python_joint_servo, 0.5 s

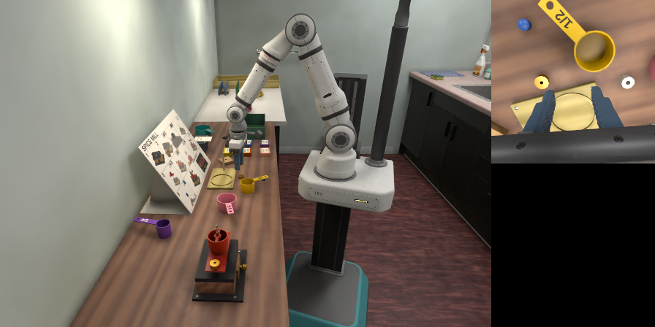R joints 79 19 130 1 32 4, 139 -380 103, 1 1 -100, 99 12 1, 44. Torso joints 545. Base. Camera 1231 90 704, -83 -33 -45, -36 93 -2
arm.servo_j([1.371, 0.325, 2.267, 0.016, 0.555, 0.066])
arm.gripper.move(0.044)
torso.move(0.545)
base.move(0.000, 0.000, 0.000)

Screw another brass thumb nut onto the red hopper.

arm.servo_j([1.513, 0.434, 2.257, -0.004, 0.454, -0.140])
